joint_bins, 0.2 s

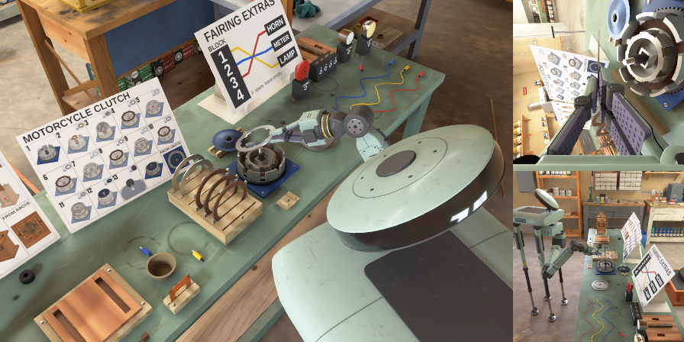R joints 82 65 -47 118 101 -76 -100, 699 -120 993, 67 60 -44, -36 -25 -90, 1. Torso joints 547. Base. Camera -126 379 1837, 62 -32 -72, -47 -88 -1

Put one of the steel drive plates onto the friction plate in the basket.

138 92 124 132 126 135 90 0 128 128 128 128
